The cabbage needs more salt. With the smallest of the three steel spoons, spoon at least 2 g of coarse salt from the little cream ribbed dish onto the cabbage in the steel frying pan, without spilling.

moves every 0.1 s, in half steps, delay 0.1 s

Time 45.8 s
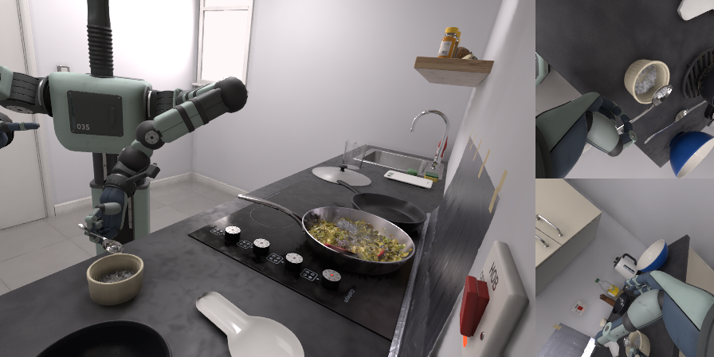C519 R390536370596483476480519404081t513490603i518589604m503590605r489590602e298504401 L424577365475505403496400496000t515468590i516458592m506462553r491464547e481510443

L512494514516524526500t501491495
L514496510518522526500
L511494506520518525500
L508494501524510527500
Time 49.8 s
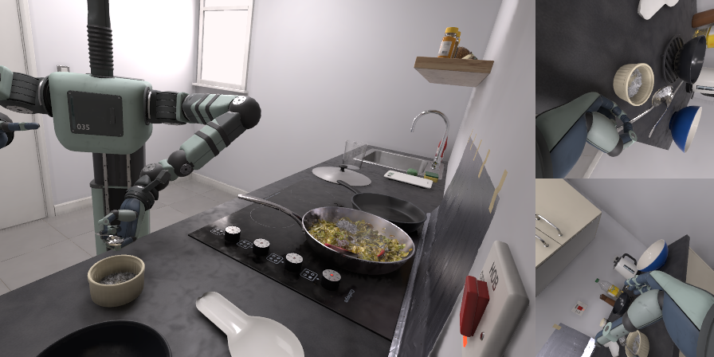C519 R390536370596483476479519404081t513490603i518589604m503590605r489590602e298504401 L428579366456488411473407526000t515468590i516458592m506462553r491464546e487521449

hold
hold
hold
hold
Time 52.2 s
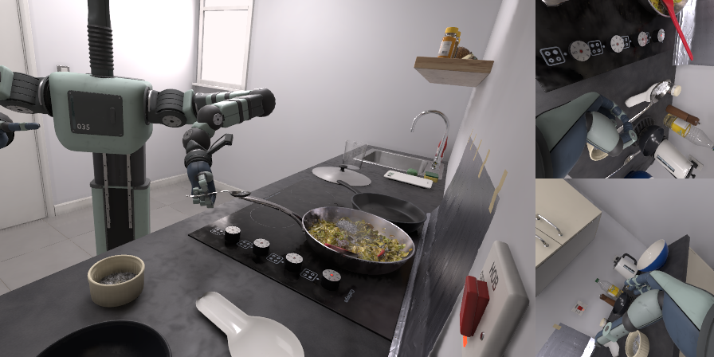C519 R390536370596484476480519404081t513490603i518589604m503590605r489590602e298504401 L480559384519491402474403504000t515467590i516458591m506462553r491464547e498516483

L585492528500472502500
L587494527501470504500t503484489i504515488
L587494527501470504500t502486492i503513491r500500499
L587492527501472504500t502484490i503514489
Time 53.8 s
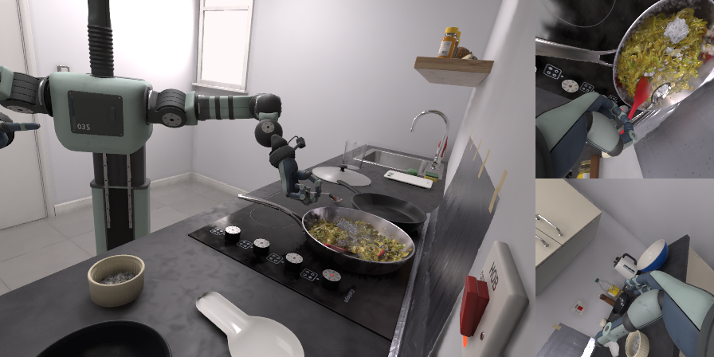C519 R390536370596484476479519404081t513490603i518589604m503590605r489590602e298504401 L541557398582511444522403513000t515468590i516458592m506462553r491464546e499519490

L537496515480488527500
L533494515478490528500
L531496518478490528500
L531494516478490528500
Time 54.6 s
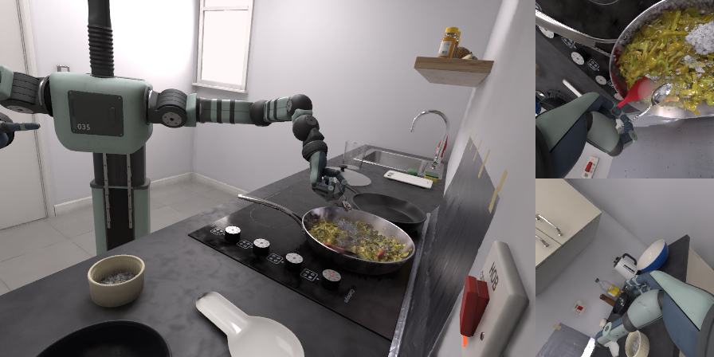C519 R390536370596484476479519404081t513490603i518589604m503590605r489590602e298504401 L555556404580529447555430545000t515468590i516458592m506462553r491464546e499526496

L515484516476498528500
L513484516476500528500
L512486514479500523500
L510488513483500519500
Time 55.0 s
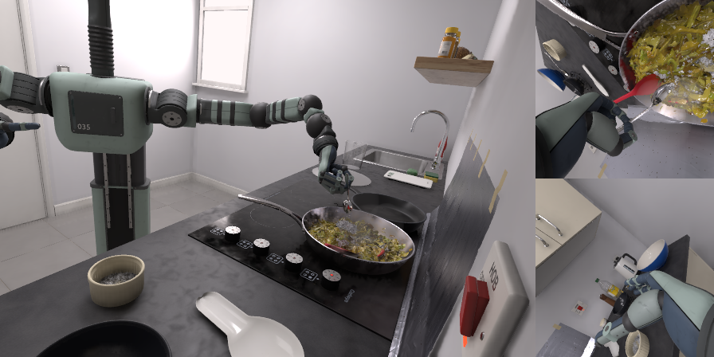C519 R390536370596484476479519404081t513490603i518589604m503590605r489590602e298504401 L558553407574535443567450556000t515468590i516458592m506462553r491464546e499527498

L505490507488500512500
L501492506493500507500
hold
hold
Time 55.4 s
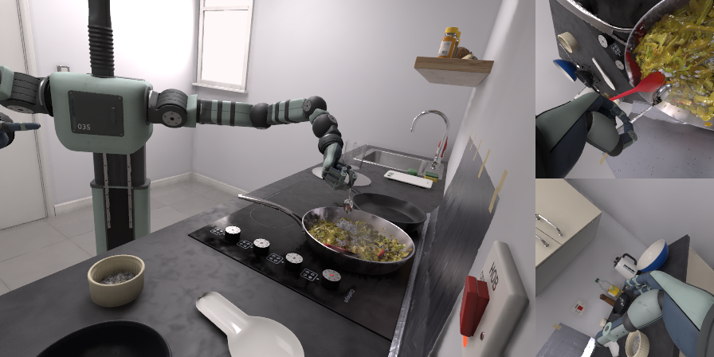C519 R390536370596484476479519404081t513490603i518589604m503590605r489590602e298504401 L559552408572536440570458558000t515468590i516458592m506462553r491464546e499527498

hold
hold
hold
L494496503
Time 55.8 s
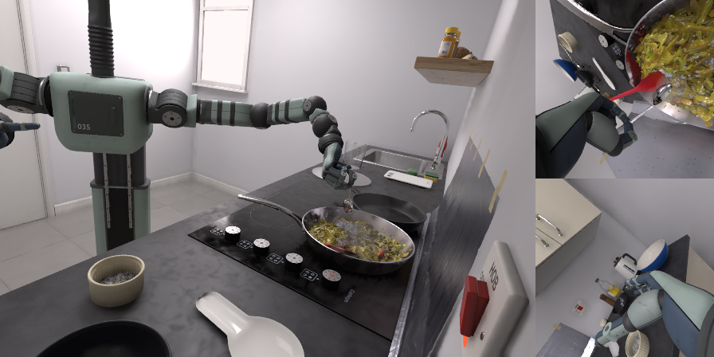C519 R390536370596484476479519404081t513490603i518589604m503590605r489590602e298504401 L559552408572536440570458558000t515468590i516458592m506462553r491464546e499527498

hold
hold
hold
L492496499500502500500
L484492498500506500500
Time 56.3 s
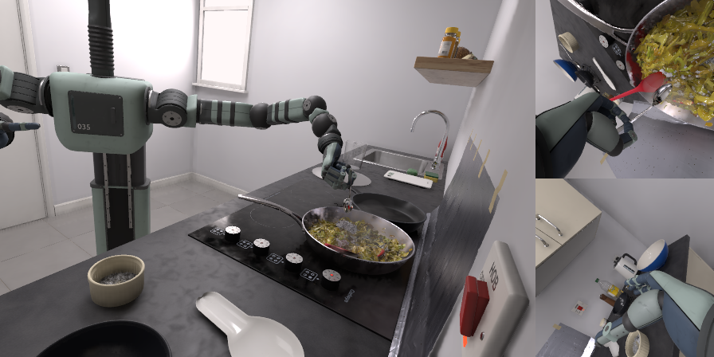C519 R390536370596484476479519404081t513490603i518589604m503590605r489590602e298504401 L558552408571536440570458558000t515468590i516458592m506462553r491464546e499527498

L467482493498516498500
L452474489497524496500
L437470485497530494500
L429466482497536494500
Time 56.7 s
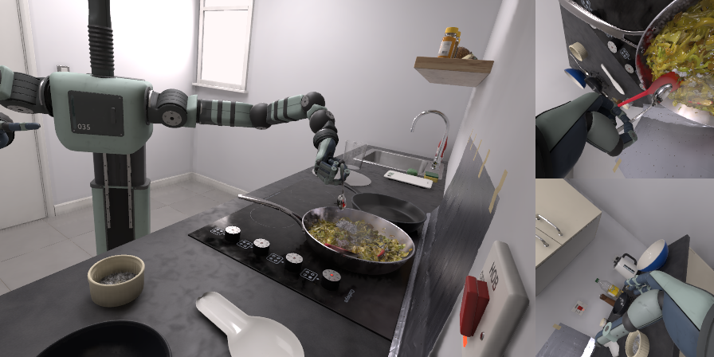C519 R390536370596484476479519404081t513490603i518589604m503590605r489590602e298504401 L549547405562534429577457547000t515468590i516458592m506462553r491464546e499528498

L427468483497538494500
L426472481497538492500
L426480481495538493500
L429486482495538495500
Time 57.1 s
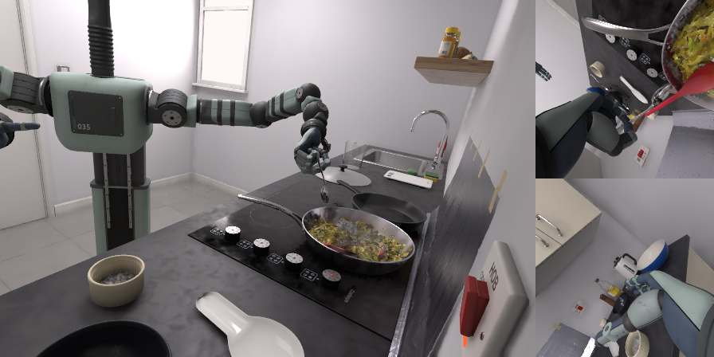C519 R390536370596483476479519404081t513490603i518589604m503590605r489590602e298504401 L533542400541529414585454525000t515468590i516458592m506462553r491464546e499526498

L429492482497540494500
L429492482497540494500
L431494482497538494500
L433496484497538494500
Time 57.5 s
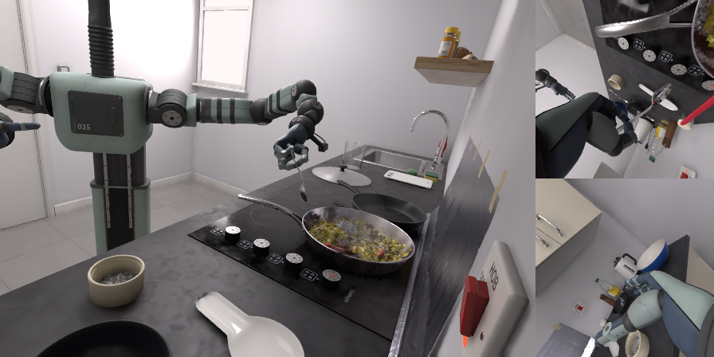C519 R390536370596484476479519404081t513490603i518589604m503590605r489590602e298504401 L518541396516526405587451501000t515468590i516458592m506462553r491464546e499522495

L433500484497538492500
L433502484497538492500
L433504482495538495500
L435506482495540495500
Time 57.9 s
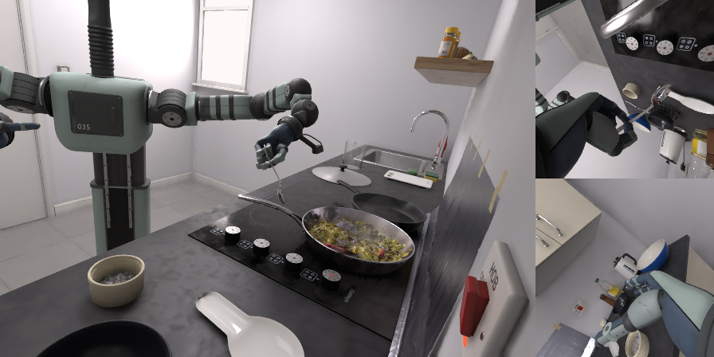C519 R390536370596484476479519404081t513490603i518589604m503590605r489590602e298504401 L503541392490523403582446479000t515468590i516458592m506462553r491464546e498518490

L437508481497540492500
L438506481497538492500
L437508481497538494500
L438508481497538494500
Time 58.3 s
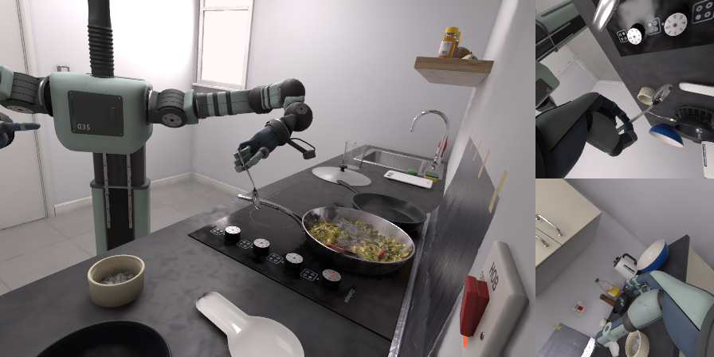C519 R390536370596484476479519404081t513490603i518589604m503590605r489590602e298504401 L489543387463522409570442458000t515468590i516458592m506462553r491464546e497512482

L440510481497538492500
L440510481495538493500
L440510479495538493500
L440510479497538492500
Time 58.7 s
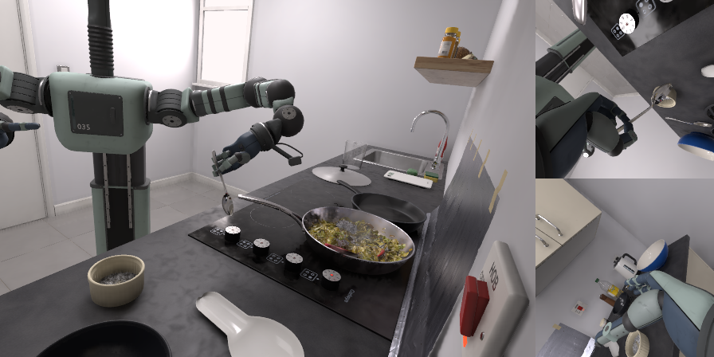C519 R390536370596484476479519404081t513490603i518589604m503590605r489590602e298504401 L476546383440522423552437442000t515468590i516458592m506462553r491464546e493506470

L442514476497538494500
L444518476497536494500
L444524476497538492500
L444528476495538493500
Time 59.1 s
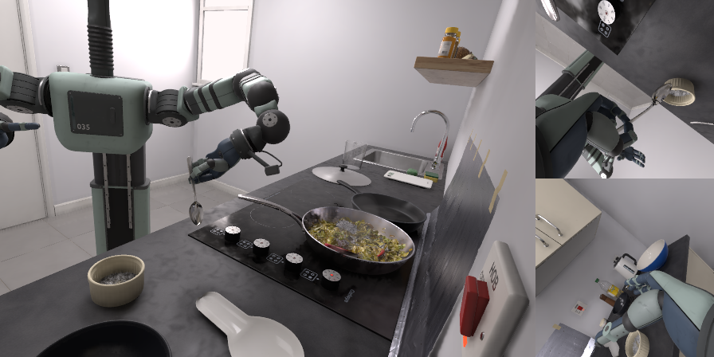C519 R390536370596484476479519404081t513490603i518589604m503590605r489590602e298504401 L463551378422524442531434432000t515468590i516458592m506462553r491464546e485502455

L444530474495538493500
L444530474497536492500
L443530472497536492500
L445532472497536494500
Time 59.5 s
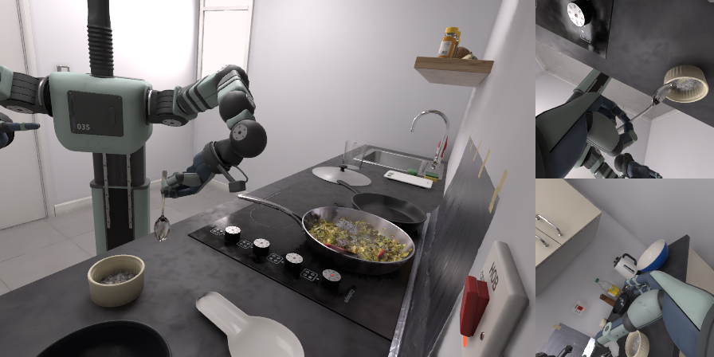C519 R390536370596484476479519404081t513490603i518589604m503590605r489590602e298504401 L451558373410526465508431428000t515468590i516458592m506462553r491464546e474503439

L452528475497532494500
L459522480497528494500
L472514488497518496500
L483506494498510498500
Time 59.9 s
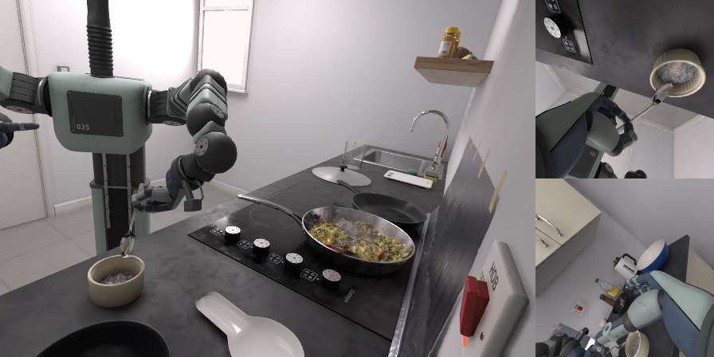C519 R390536370596483476479519404081t513490603i518589604m503590605r489590602e298504401 L443563369406529483491430429000t515468590i516458592m506462553r491464546e464508429

hold
L499500504
hold
hold
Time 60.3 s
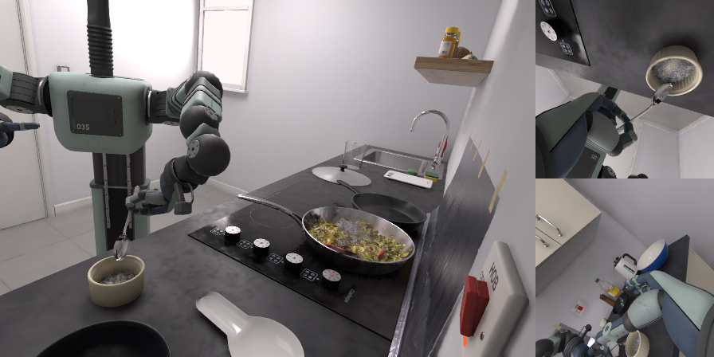C519 R390536370596483476479519404081t513490603i518589604m503590605r489590602e298504401 L442564368406529485490430430000t515468590i516458592m506462553r491464546e463509428

L498498502
hold
L497502505502502500500
L497510507506502501500
L495520509508502501500
L496528511512502502500
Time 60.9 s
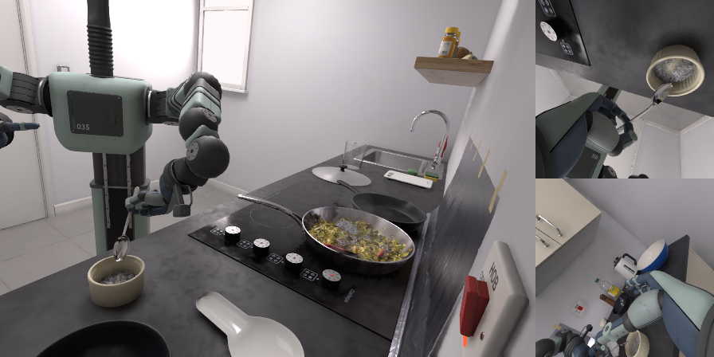C519 R390536370596483476479519404081t513490603i518589604m503590605r489590602e298504401 L442565369405529486489432428000t515468590i516458592m506462553r491464546e462511427

L494532513514504502500
L494534511514504502500
L495530509510504500500
L497522505506502499500
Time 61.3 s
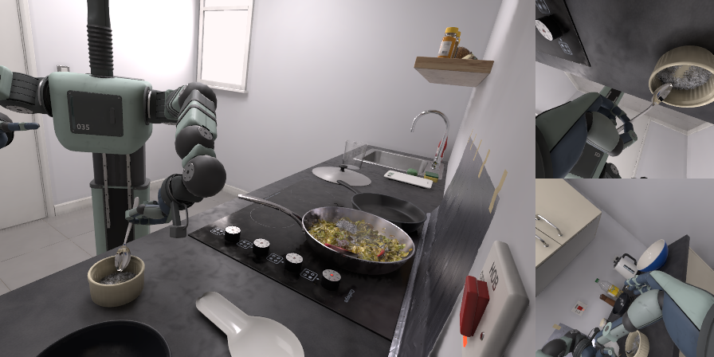C519 R390536370596483476479519404081t513490603i518589604m503590605r489590602e298504401 L441572371405529492488439421000t515468590i516458592m506462553r491464546e459518424

L496516503500500500500
L498514500496500501500
L500514498492500501500
L499510494484500502500
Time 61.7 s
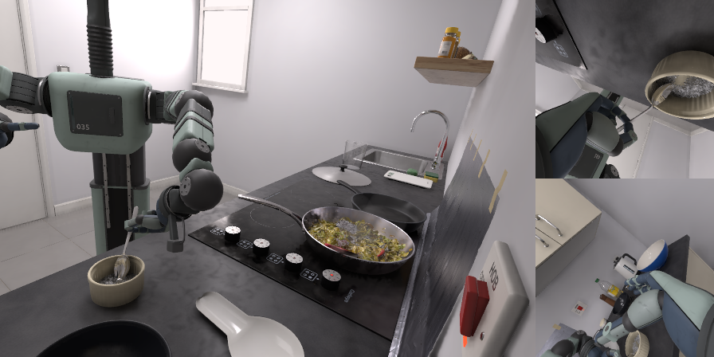C519 R390536370596483476479519404081t513490603i518589604m503590605r489590602e298504401 L441576370405529492488439422000t515468590i516458592m506462553r491464546e459521423

L499510492480500503500
L499508492478500501500
L499508490480500501500
L500506488484498500500
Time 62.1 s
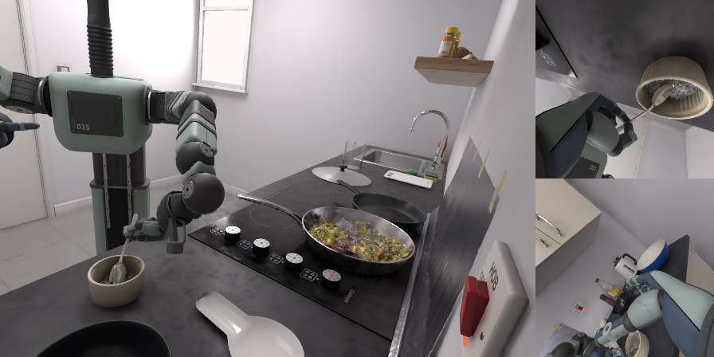C519 R390536370596483476479519404081t513490603i518589604m503590605r489590602e298504401 L441579368404526489489428431000t515468590i516458592m506462553r491464546e462520425

L498506486488500502500
L498504484490500501500
L498504486490500501500
L499502490492500501500
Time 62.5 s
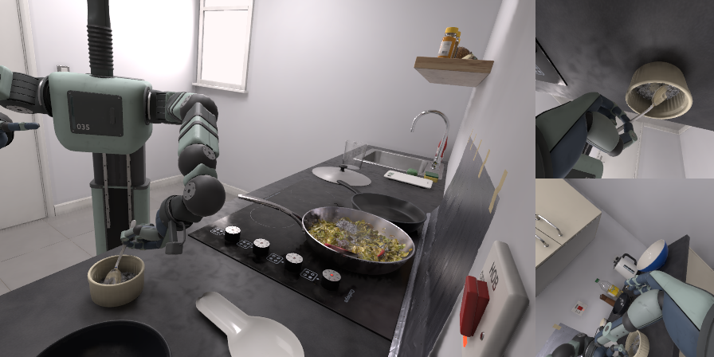C519 R390536370596483476479519404081t513490603i518589604m503590605r489590602e298504401 L441580364404524486490422438000t515468590i516458592m506462553r491464546e461523424

L499502496492500501500
L499504504488500502500
L500502510482500501500
L500502516478500501500
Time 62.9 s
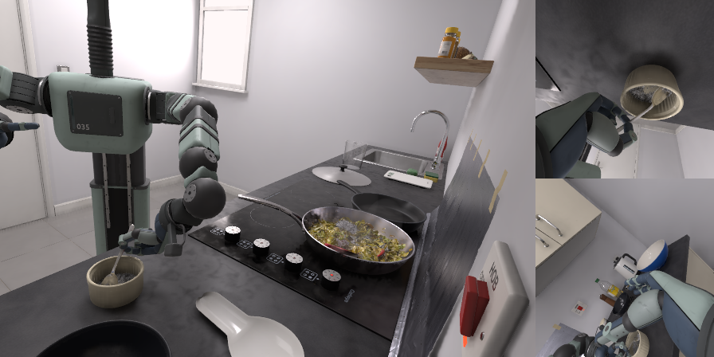C519 R390536370596483476479519404081t513490603i518589604m503590605r489590602e298504401 L441581363404521484491417444000t515468590i516458592m506462553r491464546e464521426

L501502518472500502500
L501502518468500505500
L501500518464500505500
L499502518464498503500
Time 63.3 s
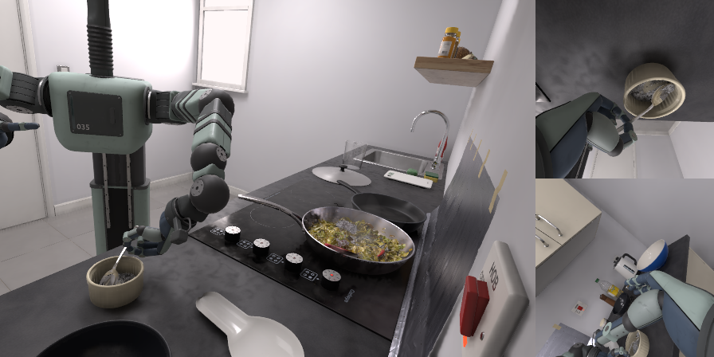C519 R390536370596483476480519404081t513490603i518589604m503590605r489590602e298504401 L441581365403515480493407463000t515468590i516458592m506462553r491464546e475517435

L495500519464492501500
L489498518468484501500
L484496517468480501500
L482496515468480501500
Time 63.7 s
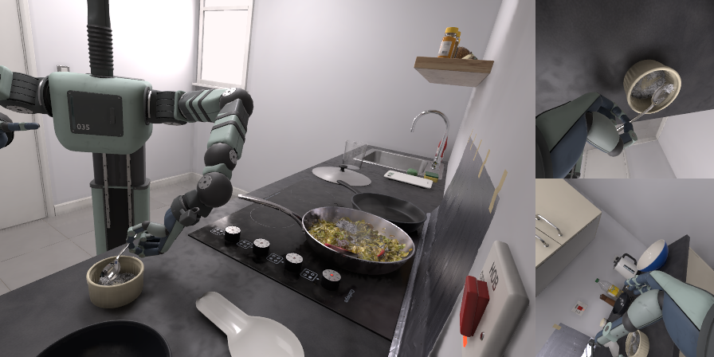C519 R390536370596483476480519404081t513490603i518589604m503590605r489590602e298504401 L439581368405507470497401487000t515468590i516458592m506462553r491464546e485516447

L482496513469478499500
L481492511471476496500
L479490511471476496500
L479490509471476496500
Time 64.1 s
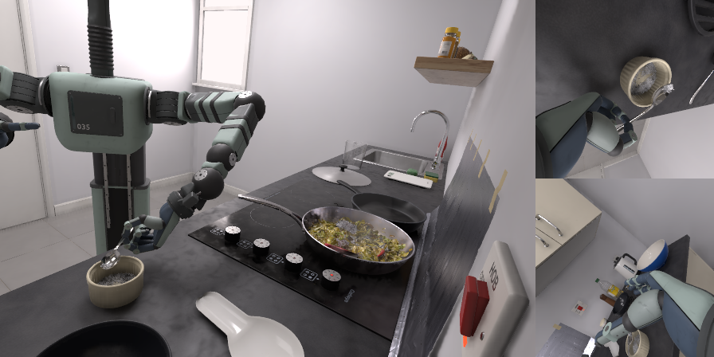C519 R390536370596483476479519404081t513490603i518589604m503590605r489590602e298504401 L436580370411500454496401509000t515468590i516458592m506462553r491464546e492519458

L481490505471474494500
L480484501473472494500
L482482501479474493500
L486486500483480494500
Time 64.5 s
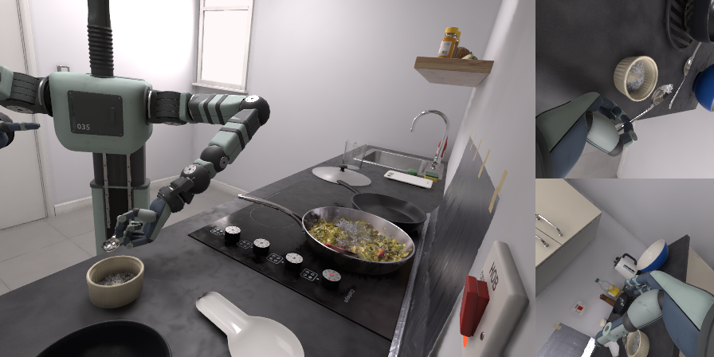C519 R390536370596483476479519404081t513490603i518589604m503590605r489590602e298504401 L432577370422492438488405528000t515468590i516458592m506462553r491464546e494521463

L492490499489486496500
hold
hold
hold
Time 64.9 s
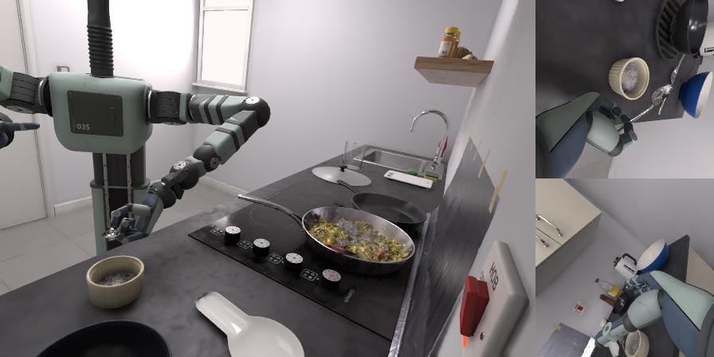C519 R390536370596483476479519404081t513490603i518589604m503590605r489590602e298504401 L431575370427490432483407532000t515468590i516458592m506462553r491464546e494522463

hold
hold
hold
hold
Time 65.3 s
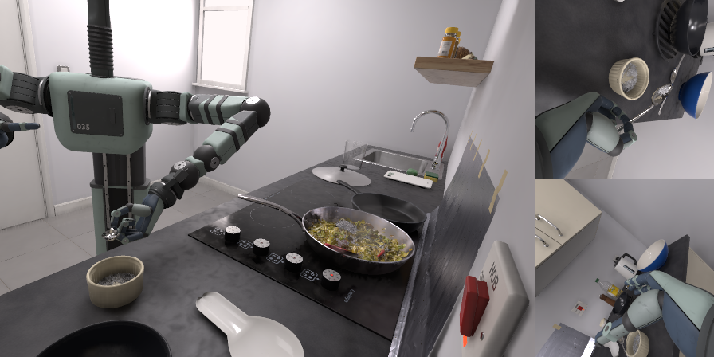C519 R390536370596483476479519404081t513490603i518589604m503590605r489590602e298504401 L431575370427490433484407532000t515468590i516458592m506462553r491464546e494522463

hold
hold
hold
hold
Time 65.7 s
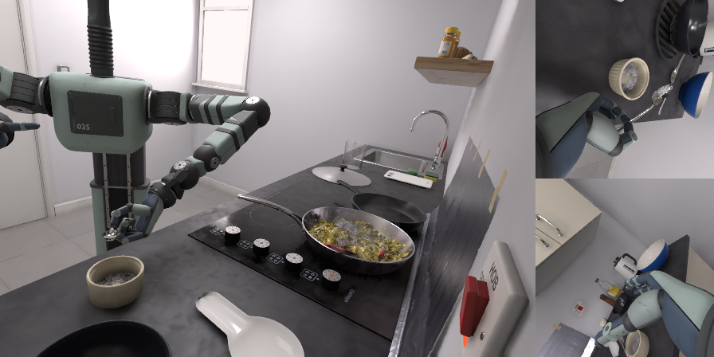C519 R390536370596483476479519404081t513490603i518589604m503590605r489590602e298504401 L431575370427490433484407532000t515468590i516458592m506462553r491464546e494522463

hold
hold
hold
hold
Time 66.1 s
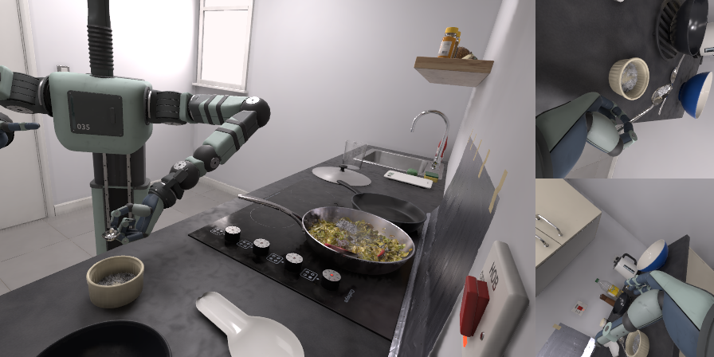C519 R390536370596483476479519404081t513490603i518589604m503590605r489590602e298504401 L431575370427490433484407532000t515468590i516458592m506462553r491464546e494522463

hold
hold
hold
hold
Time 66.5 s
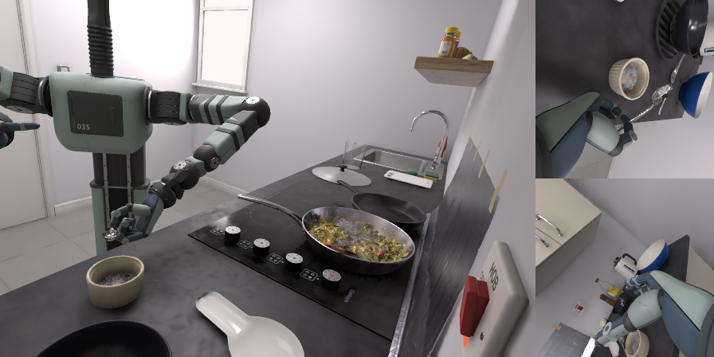C519 R390536370596483476479519404081t513490603i518589604m503590605r489590602e298504401 L431575370427490433484407532000t515468590i516458592m506462553r491464546e494522463

hold
hold
hold
hold
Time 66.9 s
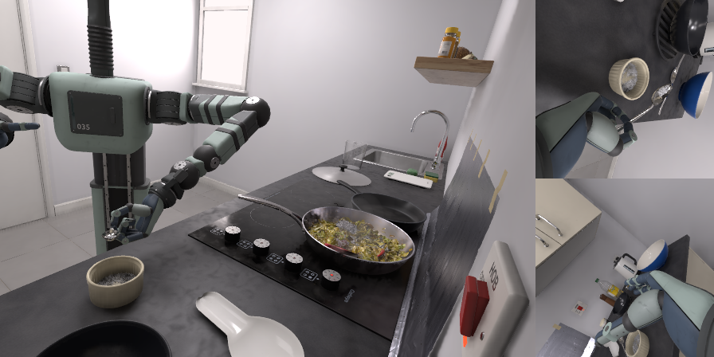C519 R390536370596483476479519404081t513490603i518589604m503590605r489590602e298504401 L431575370427490433484407532000t515468590i516458592m506462553r491464546e494522463

hold
hold
hold
hold
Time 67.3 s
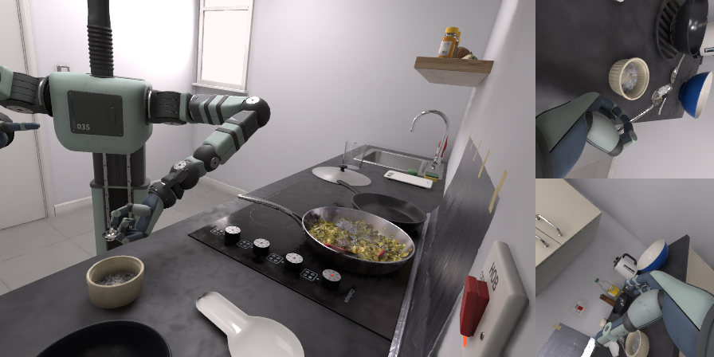C519 R390536370596483476479519404081t513490603i518589604m503590605r489590602e298504401 L431575370427490433484407532000t515468590i516458592m506462553r491464546e494522463

hold
hold
hold
L503494504
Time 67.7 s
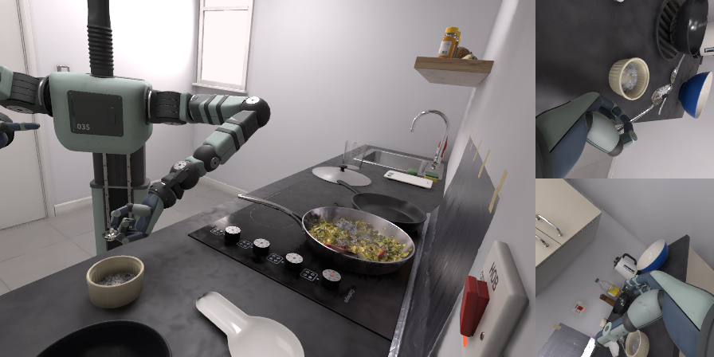C519 R390536370596483476479519404081t513490603i518589604m503590605r489590602e298504401 L431575370427490433484407532000t515468590i516458592m506462553r491464546e494522463

L509488509500496500500
L523478517500490502500
L538468523502486502500
L551456529504482501500
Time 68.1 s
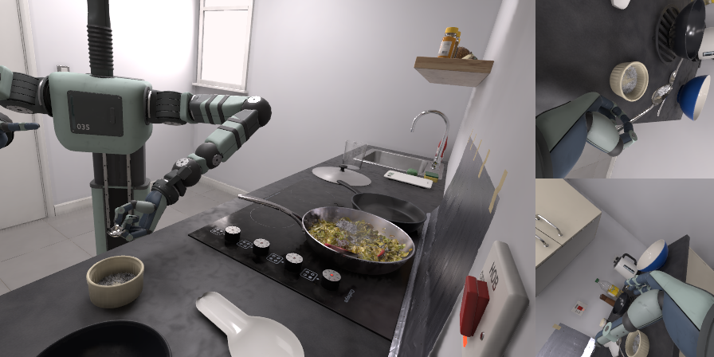C519 R390536370596483476479519404081t513490603i518589604m503590605r489590602e298504401 L435572372430489429483406531000t515468590i516458592m506462553r491464546e496521469

L560450533505478503500
L564450535505476503500
L566454535505476503500i502509494
L570462534505476503500t501490495i502510493
